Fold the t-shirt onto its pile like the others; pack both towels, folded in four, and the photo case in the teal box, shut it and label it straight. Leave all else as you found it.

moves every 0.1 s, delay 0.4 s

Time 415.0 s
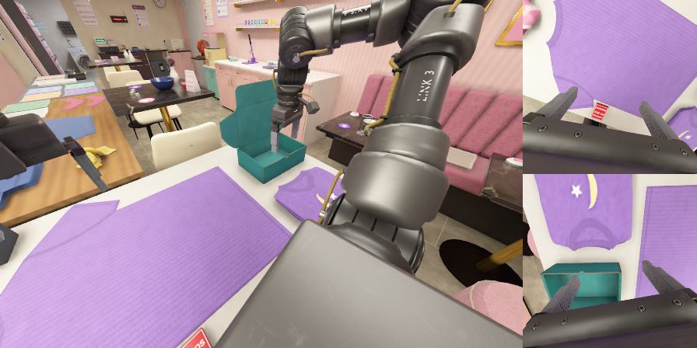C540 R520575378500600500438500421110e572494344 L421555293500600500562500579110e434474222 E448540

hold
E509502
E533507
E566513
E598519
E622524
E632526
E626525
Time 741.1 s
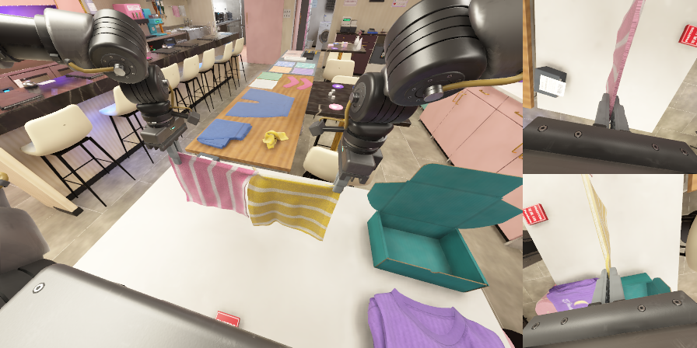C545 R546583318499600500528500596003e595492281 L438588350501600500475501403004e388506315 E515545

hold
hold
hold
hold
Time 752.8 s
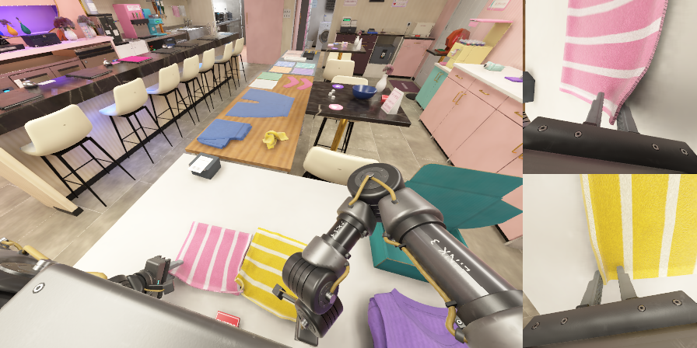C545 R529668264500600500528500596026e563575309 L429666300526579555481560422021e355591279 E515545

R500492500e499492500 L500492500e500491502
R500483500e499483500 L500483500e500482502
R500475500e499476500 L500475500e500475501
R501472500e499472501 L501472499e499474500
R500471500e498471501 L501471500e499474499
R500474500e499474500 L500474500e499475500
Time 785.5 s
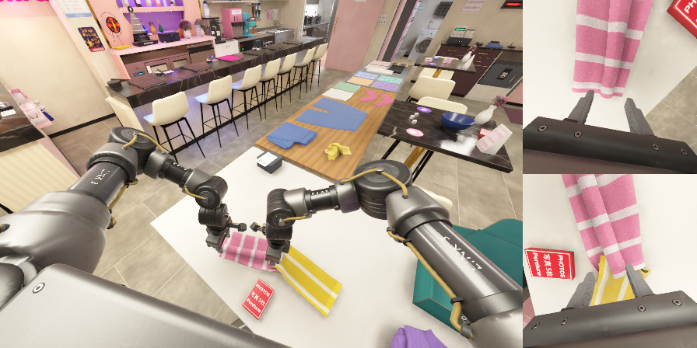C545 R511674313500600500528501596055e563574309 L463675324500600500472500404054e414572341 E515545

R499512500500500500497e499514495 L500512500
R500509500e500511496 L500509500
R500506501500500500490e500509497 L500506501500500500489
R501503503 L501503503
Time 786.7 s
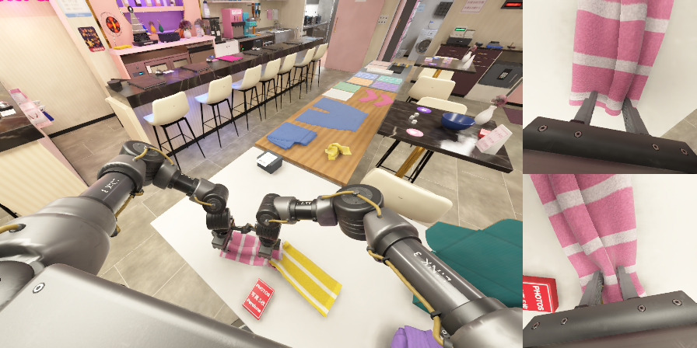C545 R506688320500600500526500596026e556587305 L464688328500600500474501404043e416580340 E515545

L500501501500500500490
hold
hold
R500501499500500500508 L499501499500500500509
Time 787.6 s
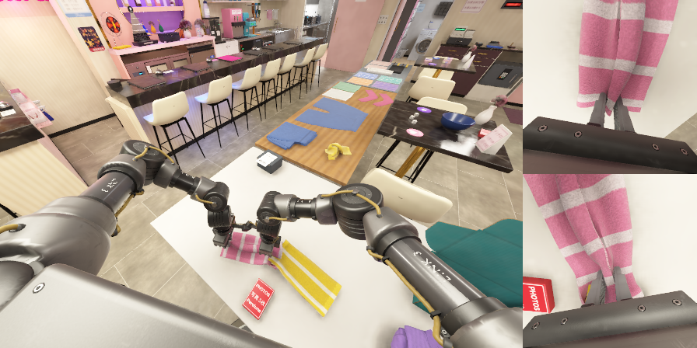C545 R507688322500600500526500597019e556587305 L465688330500600501473501404014e417580340 E515545

R499500494 L498500494
R499500494500500500510 L498500494500500500510
R498500493 L498500494
R499499494500500500512 L499499494499500500512
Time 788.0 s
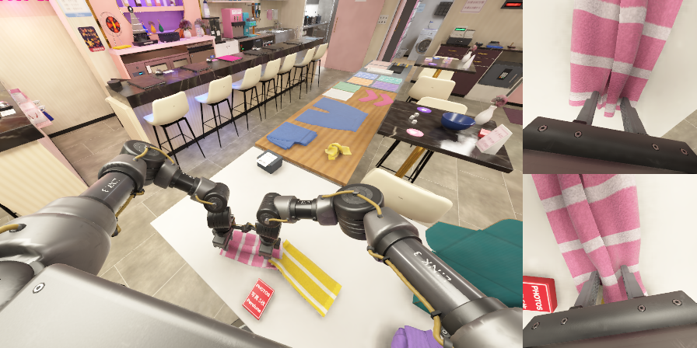C545 R506687320500600500526500597046e556587305 L464687328500600500473500404046e417580340 E515545

R499499493 L498499493
R498499493499500500514 L498499493500500500514
R498499492 L498499492
R498498492500500500500 L498498492
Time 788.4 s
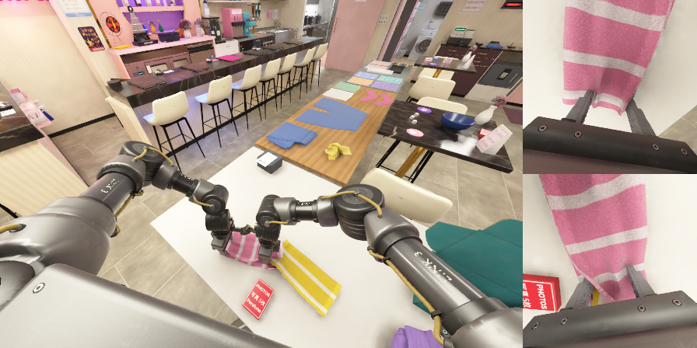C545 R506687318500600500526500597065e557587305 L464687326500600500473500404065e416581339 E515545

hold
L500499498
hold
R500500500
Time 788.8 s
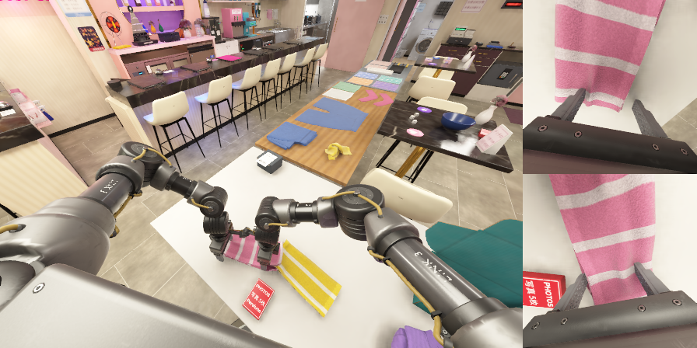C545 R505687315500600500526500597084e557587305 L463687323500600500473500404084e415581339 E515545

hold
R500492499500500500490 L500494499500500500491
R500480500 L500482499
R500473500500500500490 L500476500500500500485
R500476500500500500488 L500479500
R502483499500502500493 L500485500
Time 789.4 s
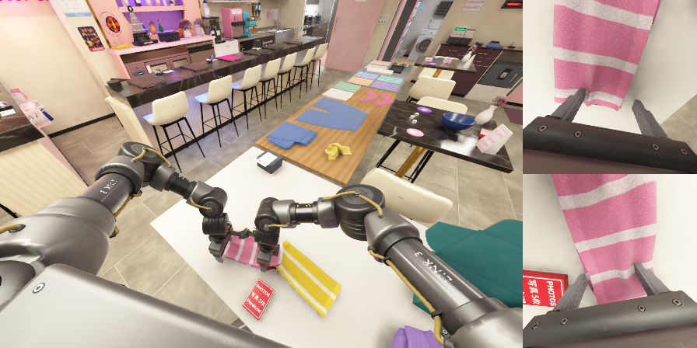C545 R505687314500600500526500597084e557588305 L463686322500600500473500404084e415581339 E515545

R503488499500503500500 L500489501500502500500
R506491497500505500496 L500493501500505500495e503492502
R508493495500508500500 L501494500500507500500
R511493494500511500500 L501494501500508500500
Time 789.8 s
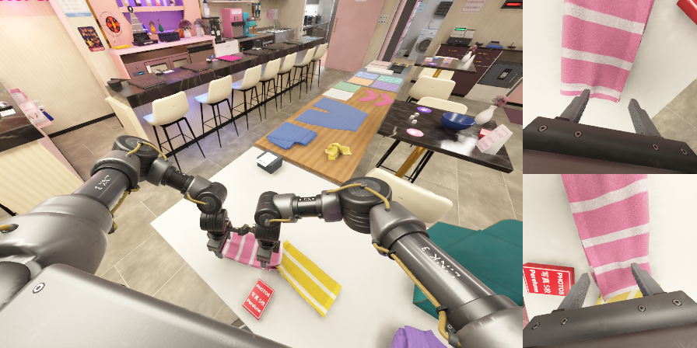C545 R505678314500600500526500597074e559582307 L463679322500600500473500404069e414576340 E515545

R513494493500513500500e510490503 L501495501500510500500
R514494492499514500497e512489503 L501495501500511500497
R516495490499516500500e515494501 L501496501500513500500
R517496490500518500500e518497500 L501496502500514500500
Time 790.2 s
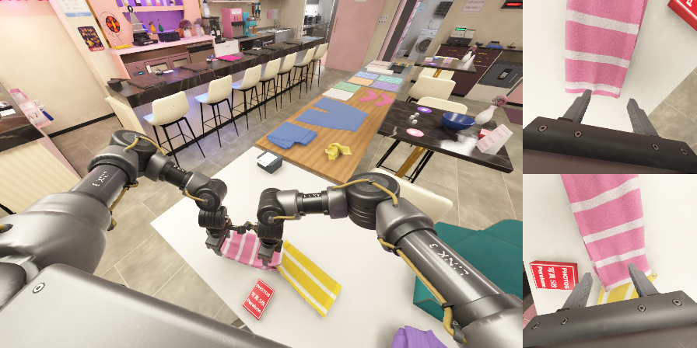C545 R507674313500600500533500594064e562580308 L463675322500600500468500405064e414573341 E515545

R519497489500519500500e516492501 L501497502500514500500
R520497489500519500500e516491501 L501497501500515500500
R519496489500519500500e519496499 L500497501500515500500
R519497489500520500497 L501497502500515501497
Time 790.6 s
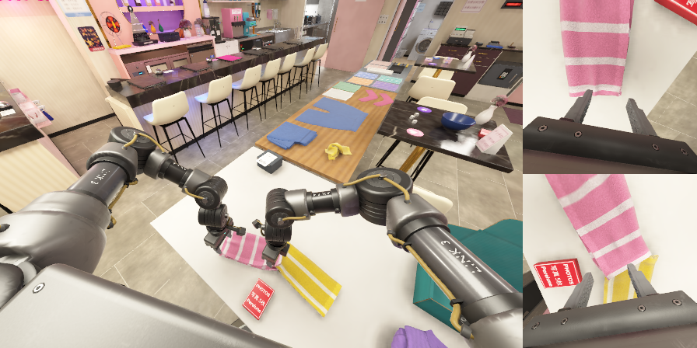C545 R512671310500600500551500586061e568577308 L463673323500600500454500411061e415571341 E515545

R519498489499520500500e519501497 L501498502500515501500
R519499489499519500500e517497498 L501498502500515500496
R518499489500518500500 L501498502500515500500
R517499489500518500497 L501499501500514500500
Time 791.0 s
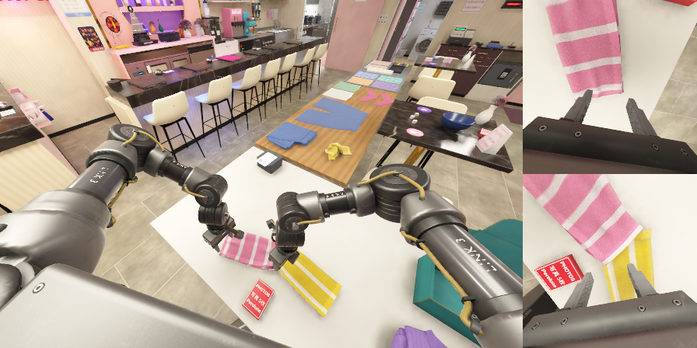C545 R520670305500600501572500570061e574575308 L463672323500600500437500423061e415569342 E515545

R515499490500517500500 L501499501500513500500
R515500491500516500500 L501499501500512500497
R514500492500515499500 L501499501500511500500
R514500492499515499500e511497498 L501500501500511500500
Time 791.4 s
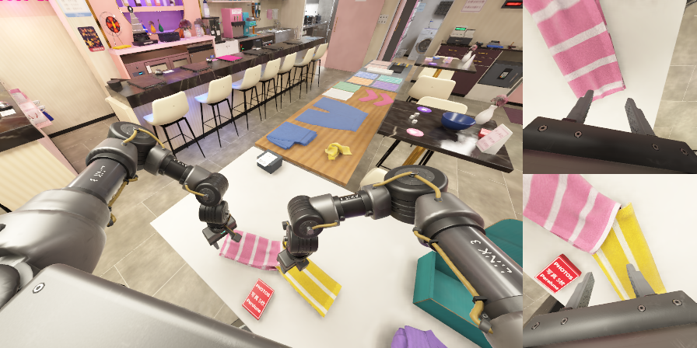C545 R527669301500600500588500548058e582574307 L464671324500600500422500438057e415568342 E515545

R514500492499515500500e510491499 L500499501500511500500
R514500492500515500497e510491499 L500499501500511500500
R513500491500514500500e511495498 L501499501500511500500
R514500492500515500496 L501500501500511500497
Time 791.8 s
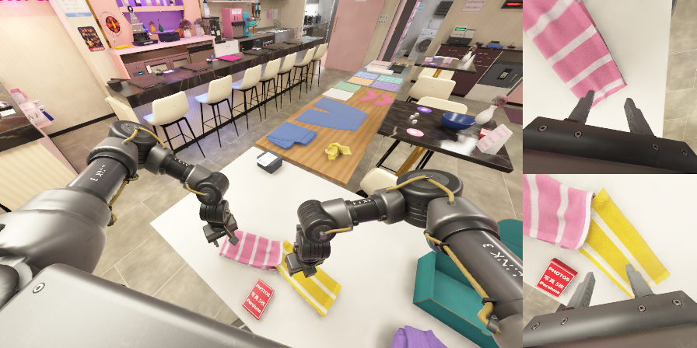C545 R533669297500600500596500527055e588576305 L464671325500600500412500452054e416567342 E515545

R514500492500515500500 L501499502500512500500
R514500492500515500500 L501499502500512500496
R513500491500515500500 L500499501500511500500
R513501492500515500500 L500500501500511500500e503496501
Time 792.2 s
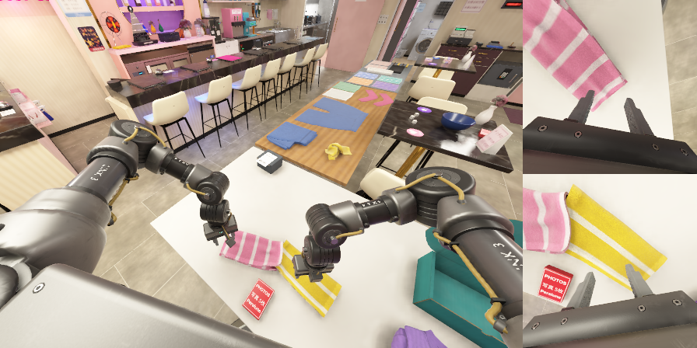C545 R539669294500600500600500506052e592573305 L464671325500600500406500466054e417567342 E515545

R513501491500515500500 L500500501500511500500
R513501492500515500497 L501500501500511500500
R513501492500515500500 L501500501500511500500
R513500492500515500500 L501499501500511500497
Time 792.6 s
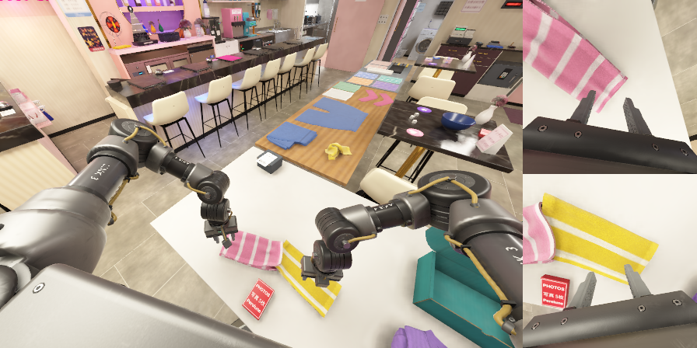C545 R545669291500600500599500485051e598574303 L464671326500600500402500482050e417566343 E515545

R514500491500515500500 L500499501500511500500
R513501492500515500500 L500500501500511500500
R513502492500515500500 L500500501500511500500
R513501492500515500500 L501500501500511500500
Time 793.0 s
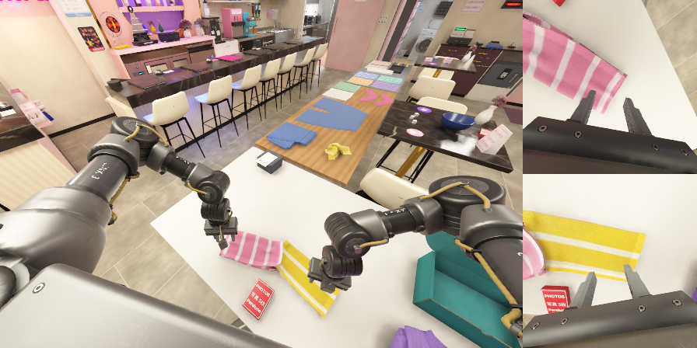C545 R550670287500600500593500464048e604575300 L465671326500600500400500498050e418565343 E515545

R513501492500515500497 L501500501500511500500
R510501493499512499500 L500500501500509500500
R505501496 L500499500
hold
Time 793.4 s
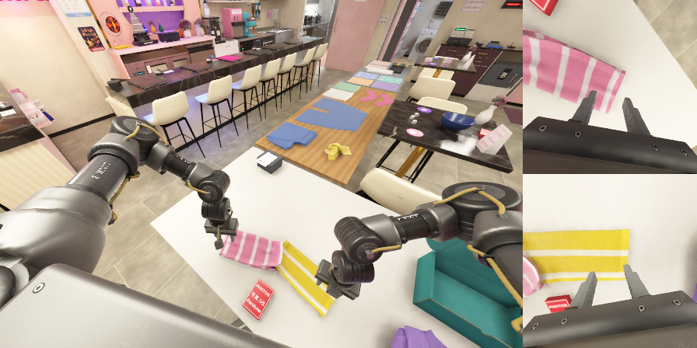C545 R555670284500600500584501445048e609576297 L465671327500600500401500513047e418565343 E515545

R500500500500500500500
hold
hold
hold
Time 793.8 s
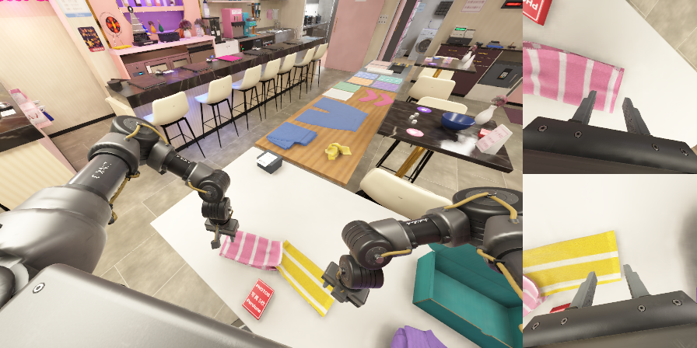C545 R559671282500600500574500433047e613577294 L465671327500600500403500525047e418565343 E515545

R498517498502502503500 L501517502499500497500e487518495
R497533496504504505503 L500534505498499494500e478534489
R498538495505504504500 L498539505498499494500
R499531497504503503500 L499531504500499495500
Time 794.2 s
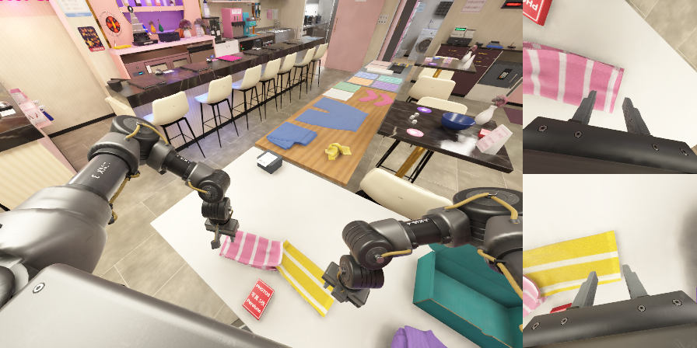C545 R559671282500600500574500433045e613577294 L465670327500600500403500525047e418565343 E515545

R499523498e506517488 L500522502
R500516499 L500516500500500499500
R500510500 L500510500
R500506500501500500493 L500507500500500499494
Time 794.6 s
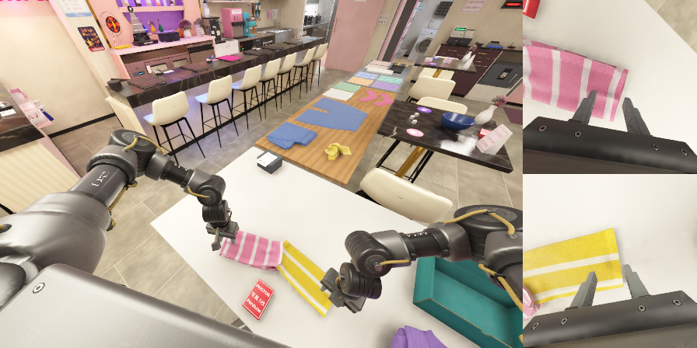C545 R558680280496600504571506430048e617586288 L465681328505600498403506524047e413574340 E515545

R499503501501500501500 L502503500
R498502502501500501486 L503502499500500498490
R498502503501500502500 L505502499499500498490
R497502503501500502490 L505502499499500497490
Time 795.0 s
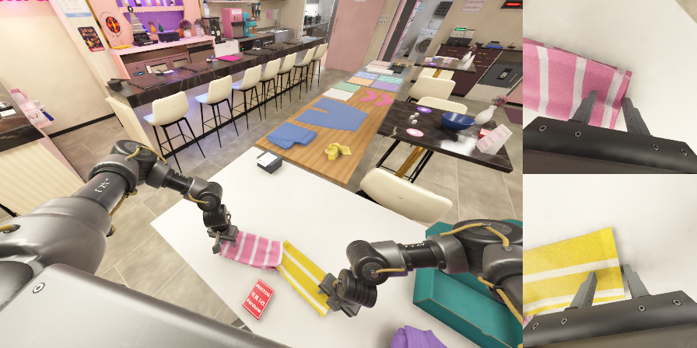C545 R558688280494600506570508429048e618592285 L465688329508600498403508524047e412580339 E515545

R497501503502500502490 L505503499499500497490
R498501502503500502494 L504502499499500496490
R497501503502500502500 L504502498499500497490
R497501503501500502490 L504502498499500498490
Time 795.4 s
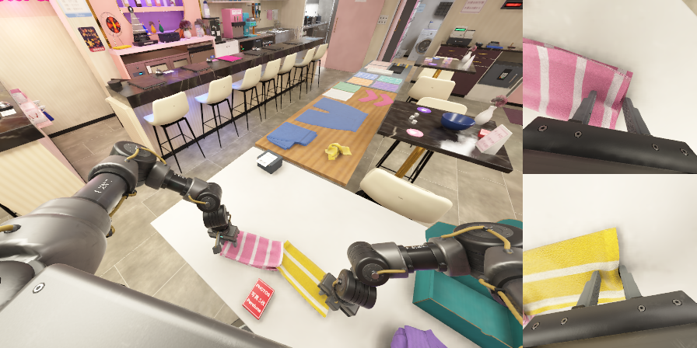C545 R557688281493599507570510429034e619593284 L466688329510599498403510524041e411580338 E515545

R496501504500500501491 L506501498499500499490
R496501504500500500494 L505501499500500499490
R497501503500500500495 L504501499500500499491
R499501502500500500494 L501501500500500500494
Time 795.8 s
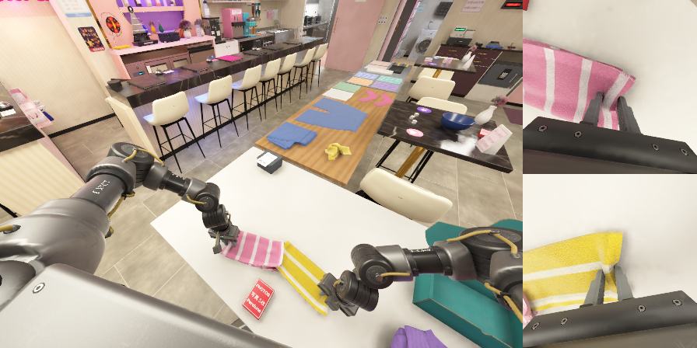C545 R556688282490599511570515430019e621593281 L468688329514599497404514524027e409581338 E515545

R500502501500500500495 L501501500500500500495
R500502500
hold
hold
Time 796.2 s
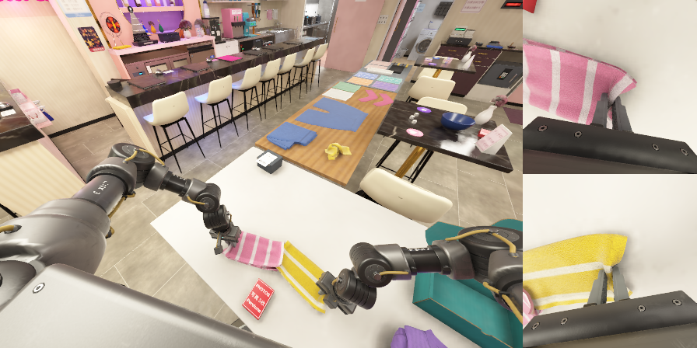C545 R555688283489599511570516430010e620593282 L469688328515599497404516524009e410581338 E515545

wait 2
R500495500498500499500
R499488501497500498500
R497483503497500497500
R496481504497500496500
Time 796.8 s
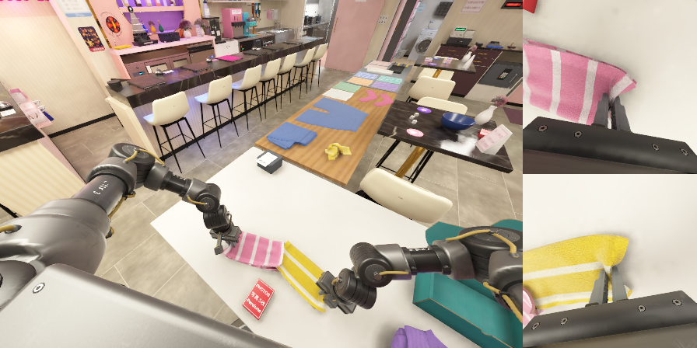C545 R555688283489599512570516430008e621593282 L470688328515599497404516524007e410581338 E515545

R493479506496499496500
R492478509496500496500
R490479511496500496500
R487480513497500497500
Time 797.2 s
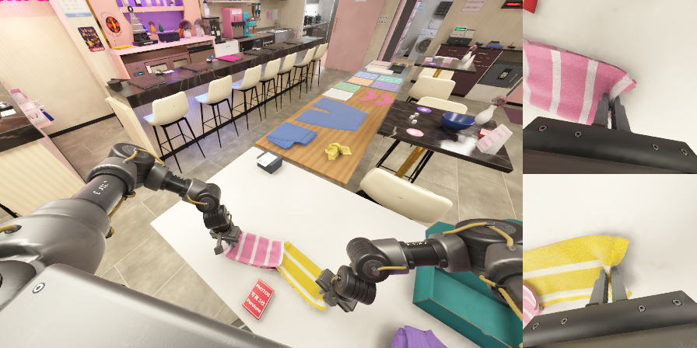C545 R554684284491599509570513430008e618590286 L470688328515599497404516524007e410581338 E515545

R485482514497500497500e475480520
R483485516497500498500e475480518
R481487518498500498500e474483516
R480489518498500498500e476488513
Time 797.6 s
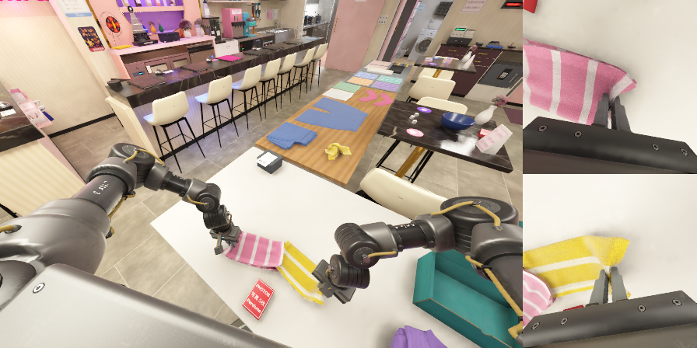C545 R551675287496600504571506430008e610582295 L470688328515599497404516524007e410581338 E515545

R486493512
hold
hold
hold
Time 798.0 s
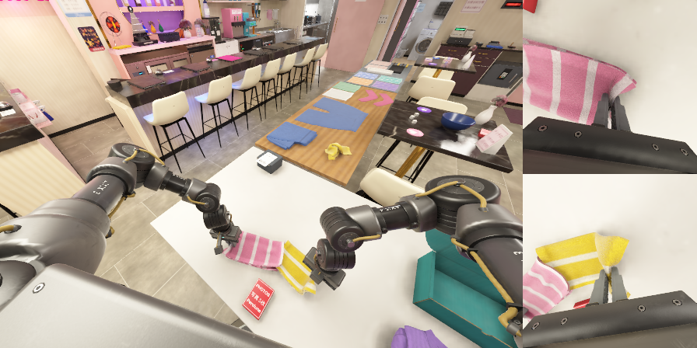C545 R545669293499600501571502430008e600575302 L470688328515599497404516524007e410581338 E515545

hold
hold
hold
hold
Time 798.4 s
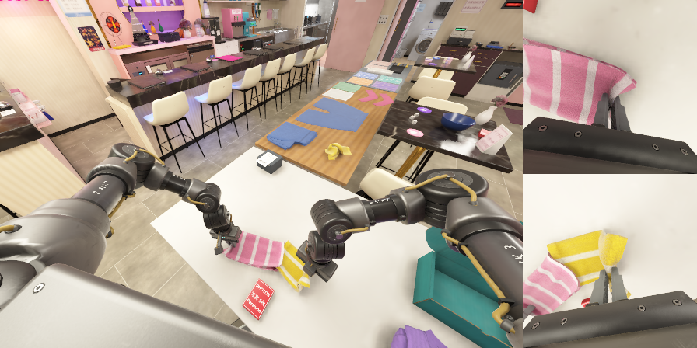C545 R541667296500600500571500430008e596573304 L470688328516599497404516524007e410581338 E515545

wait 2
R492503508498500498500e484497506
R483506516495500495500e465490513
R479508521494500494500e459492513
R481509519493500493500e461499509
R484511516493500493500e462505506
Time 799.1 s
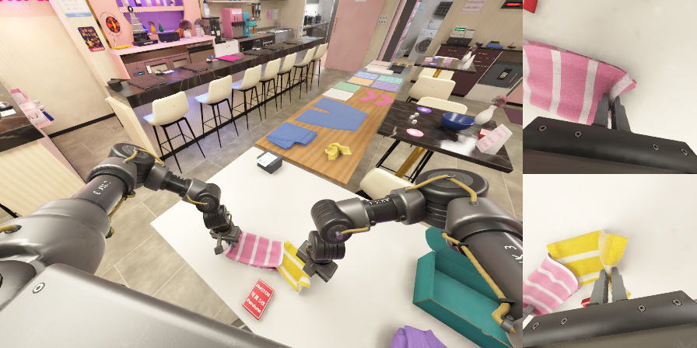C545 R541667296500600500571500430008e596573304 L470688328515599497404516524007e410581338 E515545

R486513513493500493500e461508504
R488515511493500492500e459509502
R489516510493500492500
R491515509493500493500
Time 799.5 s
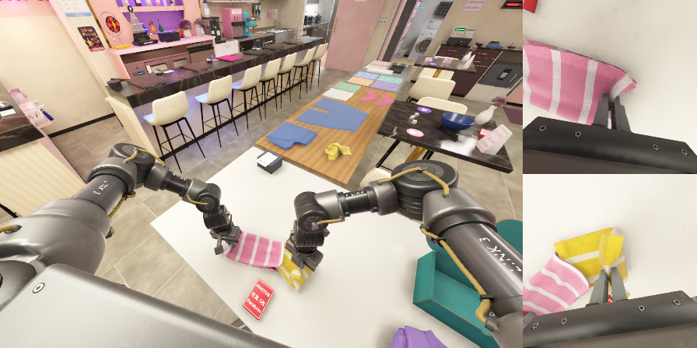C545 R534670303507599493571490430008e582571308 L470688328516599497404516524007e410581337 E515545

R492515507494500494500
R495514506494500494500
R496513504495500494500
R498508502497500496500
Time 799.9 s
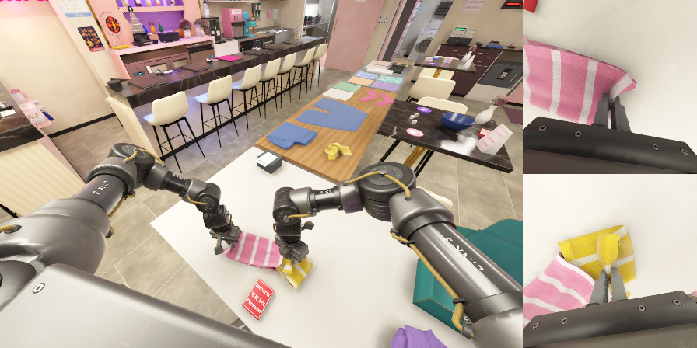C545 R529676308517597482569475432008e566575309 L470688328515599497404516524007e410581338 E515545

hold
R500500501
hold
hold
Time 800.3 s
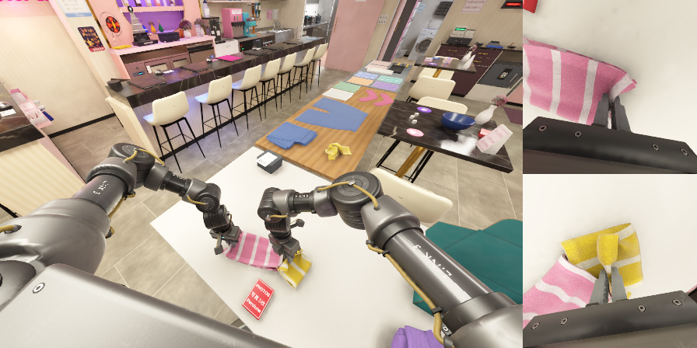C545 R527682311525593474566464434007e552580307 L470688328515599497404516524007e410581338 E515545

R500500500
R499500501500500500508
R498499503
R496498504500500500518
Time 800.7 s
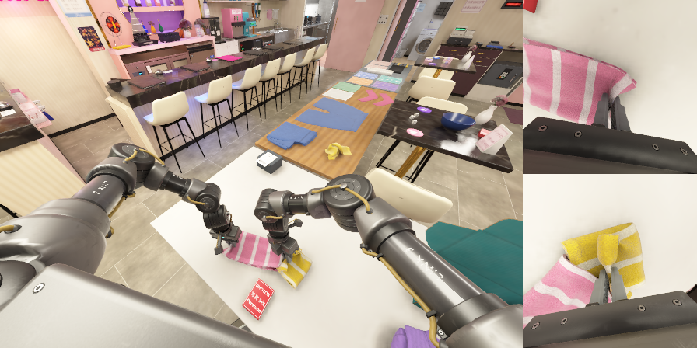C545 R526682311526593474566463435007e550581307 L470688328515599497404516524007e410581338 E515545

R495497505501500501500
R494496505501500501513
R495495505502500502500
R494494505502500502513
R494493506503500503500
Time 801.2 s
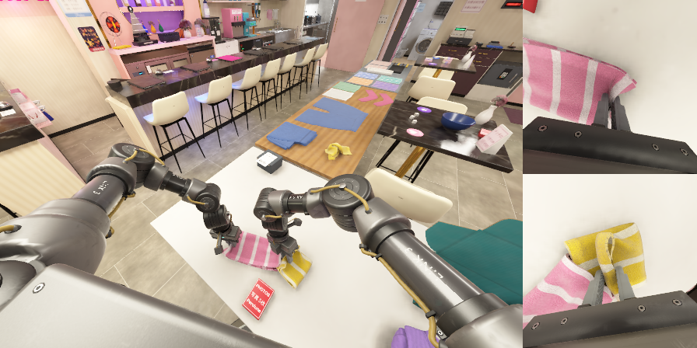C545 R525682312526593474566463435029e549581306 L470688328515599497404516524007e410581338 E515545

R494491506504500504509
R495488507504500505500
R496485505505500505500
R498483502506500506500
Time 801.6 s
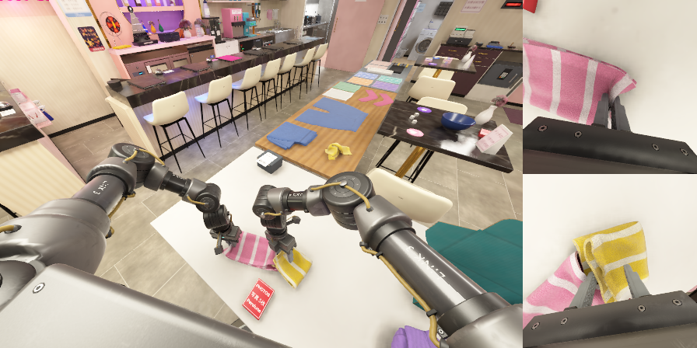C545 R523680314524594476567466434055e549579307 L470688328516599497404516524007e410581338 E515545

R501479499508500508500
R504474497509500509500
R504476496508500508500
R502487497504500505500
